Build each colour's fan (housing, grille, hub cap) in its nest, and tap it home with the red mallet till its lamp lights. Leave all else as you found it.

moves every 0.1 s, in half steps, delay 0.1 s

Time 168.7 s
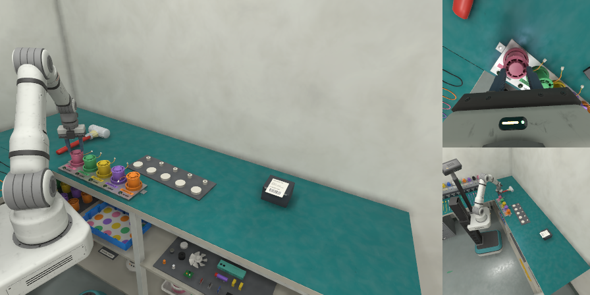C529 R333682545500600500596500528039e351560478

hold
hold
hold
R500506500
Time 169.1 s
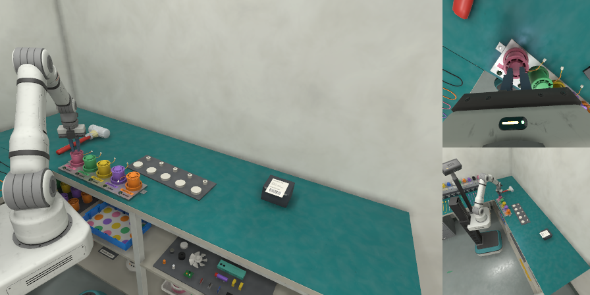C529 R334682545500600500596500528014e352560478

R500514500
R500518500
R500518500
R500522500
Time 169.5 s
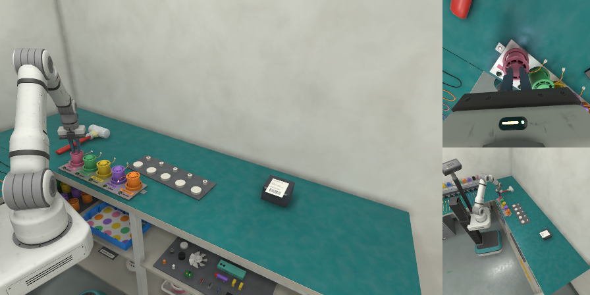C529 R334683545500600500596500528014e351561479

R500526500
hold
hold
R500512500
R499500502498498499500
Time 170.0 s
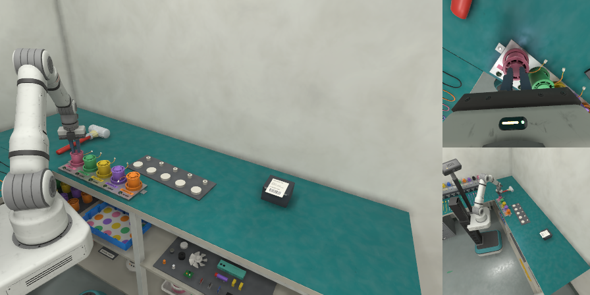C529 R334684545500600501596500528014e351561479

R495492506496490495500
R492486514495478491500
R489486524491464485500
R486490532489452479520
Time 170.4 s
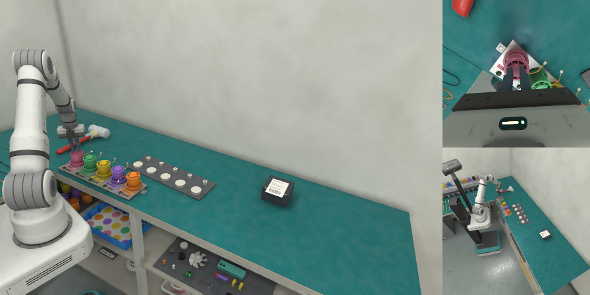C529 R333682547504600498593497535014e350562480

R483494538487444475500
R481494541485440473500
R481494544485438473500
R480496545486438472500
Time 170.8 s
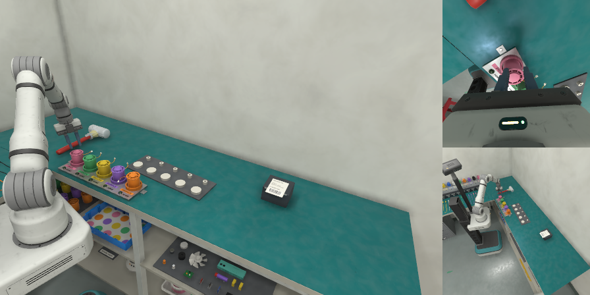C529 R329681554521597494572489568034e343570485

R480498545486438472500
R480500545485438473500
R482500547485438473500
R479500547486438472500
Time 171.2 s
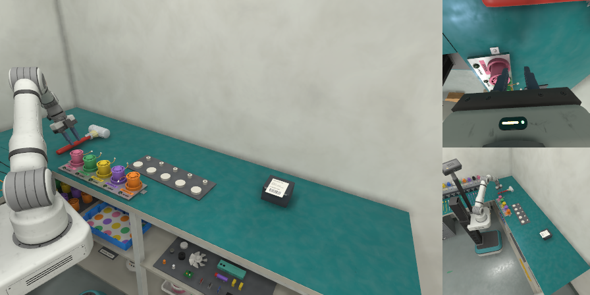C529 R325680563542591498533487594034e334581490

R478502548486438472500
R478504548486438472500
R478504548485438473500
R476504550485438473500
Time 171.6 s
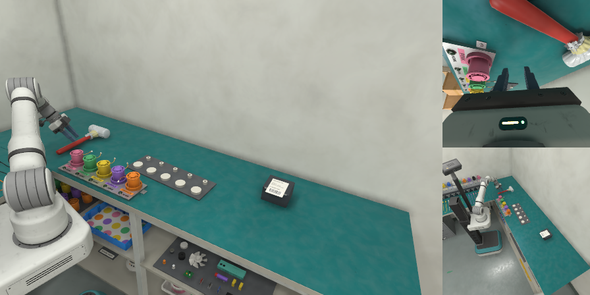C529 R320681575559580513482497598034e325593493

R475506552485438473500
R474508550486438472500
R474510550488438473500
R472514549487438475500
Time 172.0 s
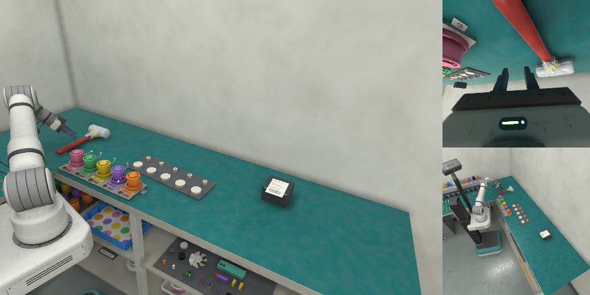C529 R316682584563572530447512584034e321599494

R472520546487442475500
R475524542487448477500
R482528529492462484500
R490528520495476491500
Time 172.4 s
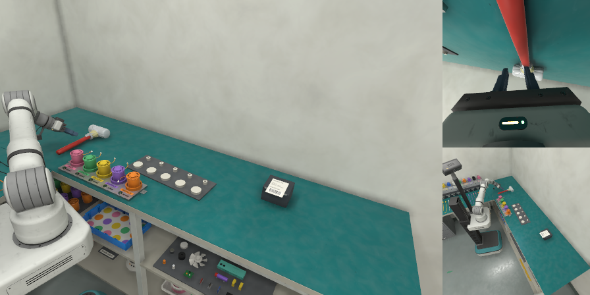C529 R310686594558564550420533551034e319605495

R495520509498488496500
hold
R500498500
hold
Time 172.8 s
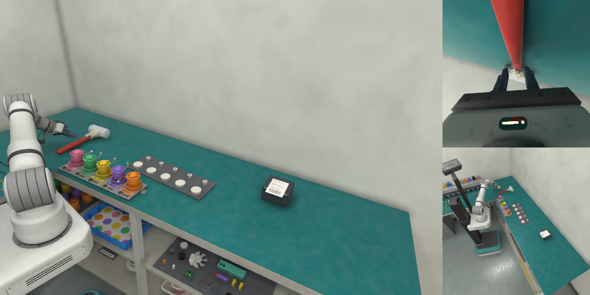C529 R309690596556563554418536544034e319606495

hold
hold
R513508510
R525516520
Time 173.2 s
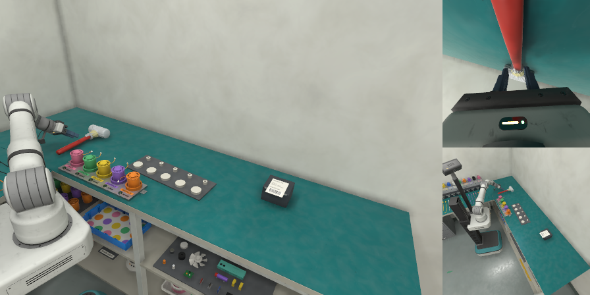C529 R309690596556563554418536544034e319606495

R532528524
R524532521
R516534515
R511530511
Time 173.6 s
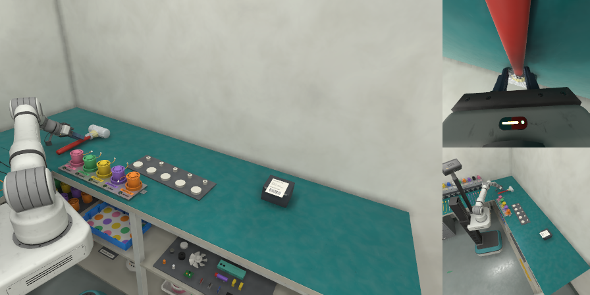C529 R314695601556563554418536544034e321611498

R506520505
hold
hold
R500500500500500500466
R500500500
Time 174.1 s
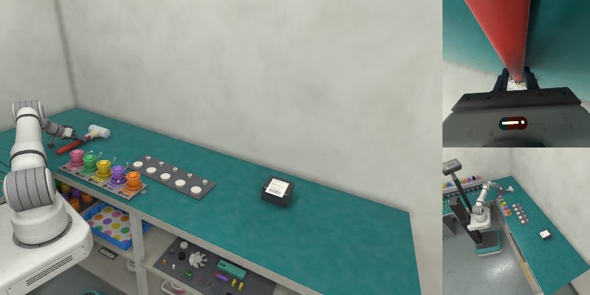C529 R316699602556563554418536544034e322615499

hold
hold
hold
hold
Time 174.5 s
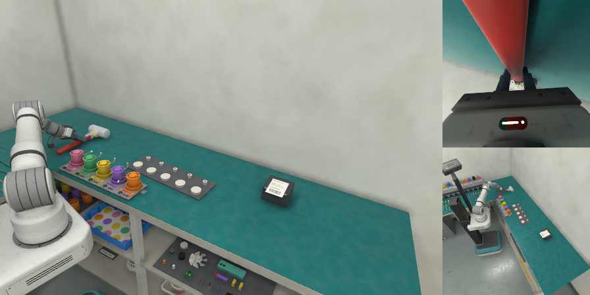C529 R316699602556563554418536544025e322615499

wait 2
R500482500
R500464497503502500500
R497430490513508503500
R493406477527516508500
R488396463541524516500
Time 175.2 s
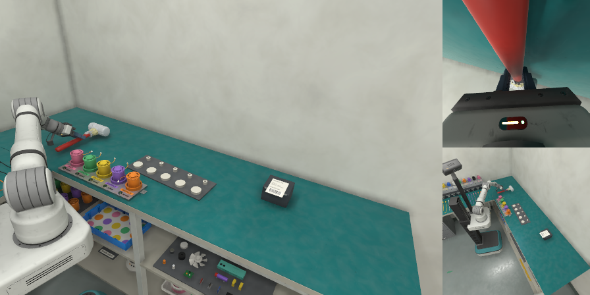C529 R316693601556563554418534547025e322610498

R488402450551532522500
R486420446556536523500
R484436445556538523500
R486450443557538524500
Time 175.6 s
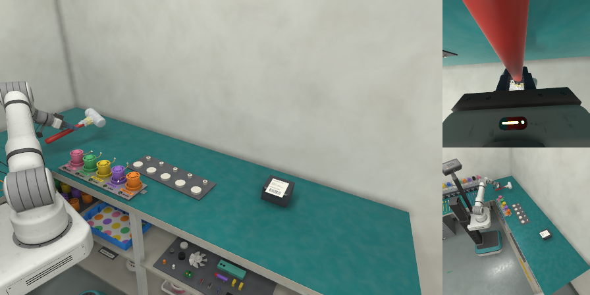C529 R313672590561551560431498572025e319590488

R487454445557536524500
R487462442558536522500
R487468442557536521500
R487474442556536523500
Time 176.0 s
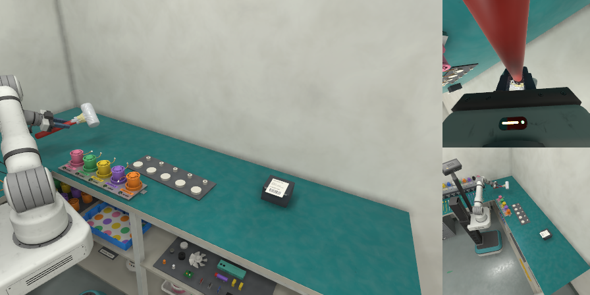C529 R310664580568541561453462579025e316586483

R487474442556536523500
R488480440556538523500
R487486442554538522500
R487492445553534520500
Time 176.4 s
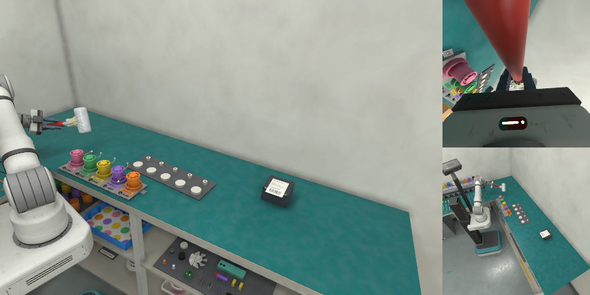C529 R307659568578531554484426566025e311586479

R489496449548530517500
R492504458536524513500
R495508474522516507500
R498506486512508501500
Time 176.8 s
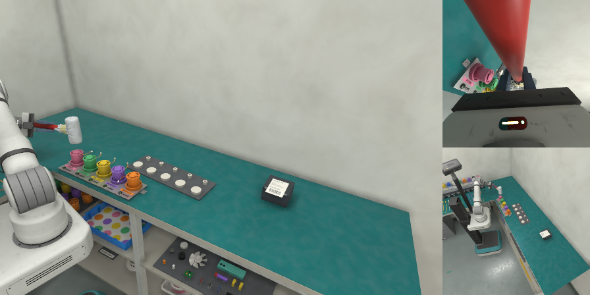C529 R305659558585527546508408539025e308587477

hold
R501498498499500494500
hold
R500500500498498496500
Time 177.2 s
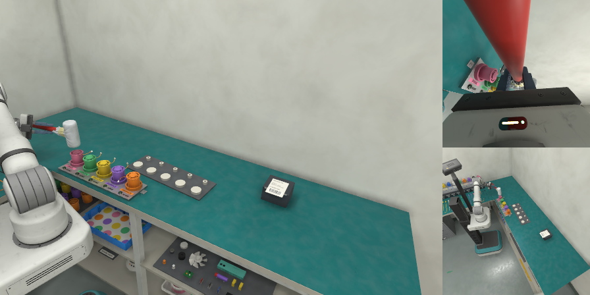C529 R305660556586526544511406534025e307588477

R501504496498492499500
R501512488498488499500
R503522487498490499500
R503530490
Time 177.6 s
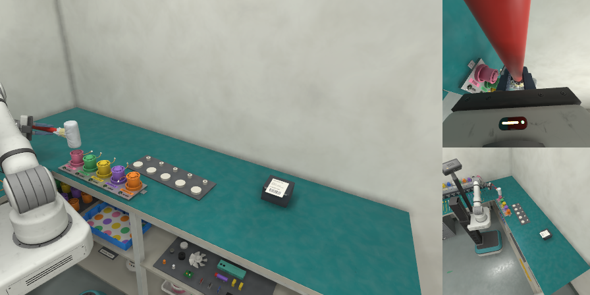C529 R305662555583527549510407535025e307586475

R504532495500500500500
R502528497502500501500
R502516497
R501508498500500500500
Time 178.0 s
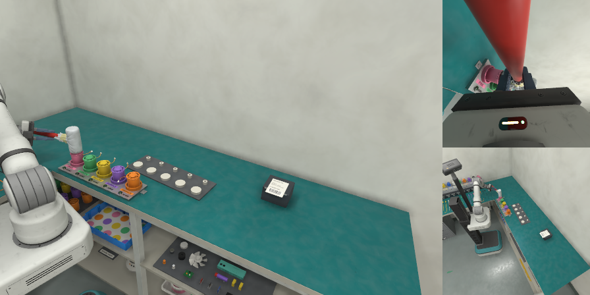C529 R306668554582528550510407535025e306589476

hold
hold
hold
R498448503498500493500
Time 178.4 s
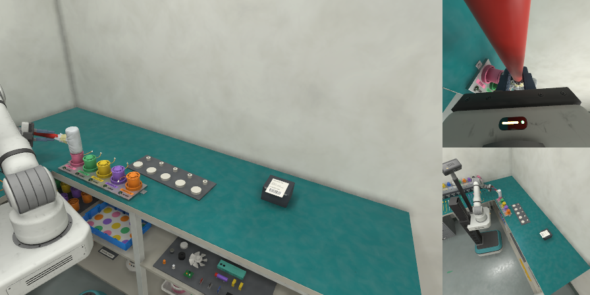C529 R306668554582527550509407535025e306589476

R494394508495500481500
R488356509494500472500
R488370506495502471500
R491416505497500480500
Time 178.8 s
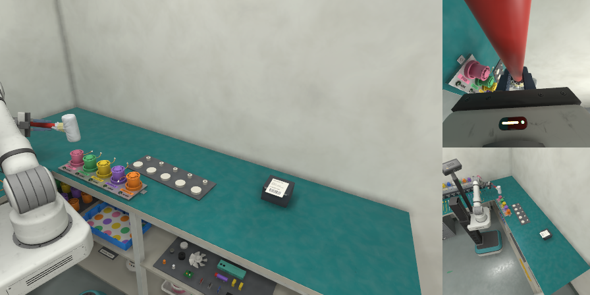C529 R304648555585518549498408538025e308582473

R502490501501500496500
R515638491508500526500
R522728484510502543500
R506566495501500508500
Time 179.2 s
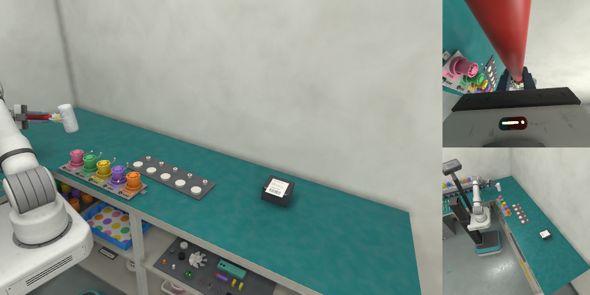C529 R305659554584525549506407536025e307587476

R484330511491498463500
R481296508493498464500
R496430499497500485500
R511634496506500522500
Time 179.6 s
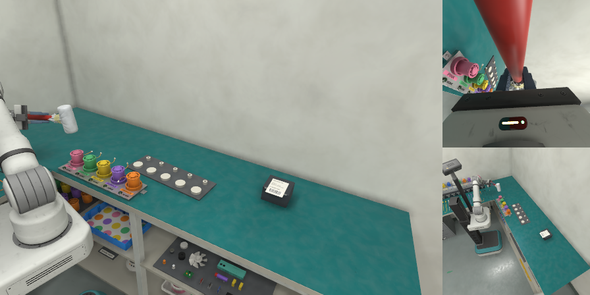C529 R304641555586515549494408538025e309581472

R523728487511502541500
R509562492502500507500
R484330511489496461500
R483298509490498464500
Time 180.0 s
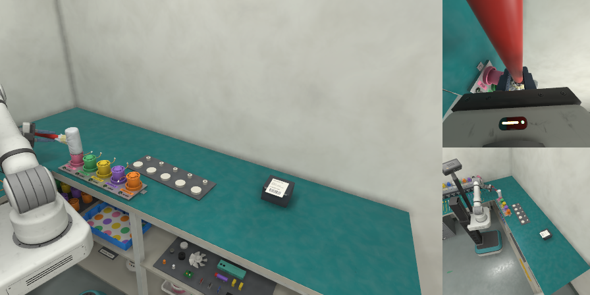C529 R305660555583523550504407536025e308583474

R496432499498500486500
R511634496507500523500
R520728487510502543500
R509560492501500508500
